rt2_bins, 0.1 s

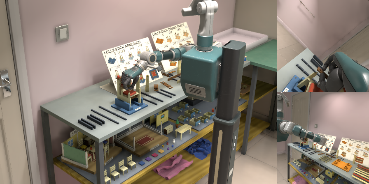R 439 81 124, 18 39 -90, 5 91 40, 2, tips 18 34 105, 18 58 108, 6 45 64, -10 42 57, -22 41 52. Base. Camera -649 1665 1037, 49 -76 -43, -84 -54 1

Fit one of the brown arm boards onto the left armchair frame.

0 128 128 127 130 131 133 254 128 128 128 128 128 128 128 128 128 128 128 128 128 128 128 128 128 128
